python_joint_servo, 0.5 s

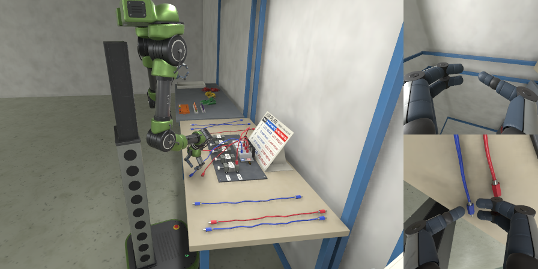R joints -32 -17 95 37 -87 83, 244 -47 41, -5 -8 -100, 59 -81 4, 18, tips 0 -18 128, 12 17 130, -12 17 130. L joints 74 13 115 63 -100 -57, 428 582 541, 96 -17 21, 22 3 -97, 24, tips 0 21 129, 12 -20 130, -12 -20 130. Torso joints 840. Base. Camera -149 -1193 804, 33 85 -40, 93 -36 0
right.servo_j([-0.556, -0.298, 1.666, 0.653, -1.521, 1.448])
right.gripper.move(0.018)
right.move_thumb(0.000, -0.018, 0.128)
right.move_index(0.012, 0.017, 0.130)
right.move_middle(-0.012, 0.017, 0.130)
left.servo_j([1.284, 0.220, 2.008, 1.095, -1.742, -0.988])
left.gripper.move(0.024)
left.move_thumb(0.000, 0.021, 0.129)
left.move_index(0.012, -0.020, 0.130)
left.move_middle(-0.012, -0.020, 0.130)
torso.move(0.840)
base.move(0.000, 0.000, 0.000)

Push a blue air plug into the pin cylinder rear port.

right.servo_j([-0.577, -0.247, 1.493, 0.644, -1.450, 1.358])
right.gripper.move(0.009)
right.move_thumb(0.000, -0.013, 0.130)
right.move_index(0.012, 0.012, 0.131)
right.move_middle(-0.012, 0.012, 0.131)
